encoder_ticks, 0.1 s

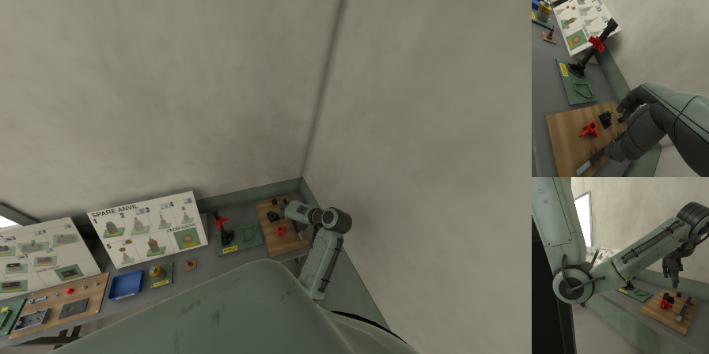R joints -39 4 121 41 -101 -65, 319 373 186, 10 18 -98, -46 88 12, 68, tips 20 13 149, 31 100 150, 8 99 150, -14 48 80. Torso joints 711. Base. Head 67 48. Camera 61 72 901, 27 61 -74, 92 -40 0
1608,2099,3421,2519,900,1310,68,20,13,149,31,100,150,8,99,150,-14,48,80,711,0,0,2048,2806,2595

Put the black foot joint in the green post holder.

1586,2133,3348,2540,888,1223,68,20,12,149,31,99,150,8,100,150,-14,48,80,711,0,0,2048,2806,2594
